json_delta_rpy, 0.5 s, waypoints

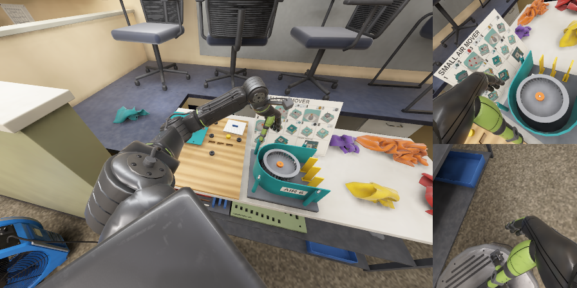R 140 -258 501, 16 70 -69, 55 -65 -53, 96, tips 15 -12 123, 21 106 124, 4 106 125, -13 107 122, -28 104 102. L 528 268 1010, -9 -21 -97, -100 -3 9, 96, tips 15 12 123, 21 -106 124, 4 -107 125, -13 -107 121, -28 -105 102. Base. Head 50 47. Camera 70 64 1424, 44 53 -73, 77 -64 0

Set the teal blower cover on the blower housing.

{"right": {"position": {"x": 1.3, "y": -0.3, "z": 0.3}, "thumb": {"thumb_x": -0.1, "thumb_y": 0.1, "thumb_z": 0.0}, "index": {"index_x": 0.0, "index_y": -0.1, "index_z": 0.0}, "middle": {"middle_x": 0.0, "middle_y": -0.1, "middle_z": 0.0}, "ring": {"ring_x": 0.0, "ring_y": -0.1, "ring_z": 0.0}, "little": {"little_x": 0.0, "little_y": -0.1, "little_z": 0.1}}, "left": {"position": {"x": 1.3, "y": -0.6, "z": -0.5}, "rotation": {"roll": 0.0, "pitch": 0.0, "yaw": -0.1}, "thumb": {"thumb_x": 0.1, "thumb_y": 0.1, "thumb_z": 0.1}, "index": {"index_x": 0.0, "index_y": -0.2, "index_z": -0.1}, "middle": {"middle_x": -0.1, "middle_y": -0.1, "middle_z": -0.1}, "ring": {"ring_x": -0.1, "ring_y": 0.1, "ring_z": 0.3}, "little": {"little_x": 0.1, "little_y": -0.3, "little_z": 0.0}}, "base": {"forward": 17.3, "left": 75.1, "turn_left": -6.8}}
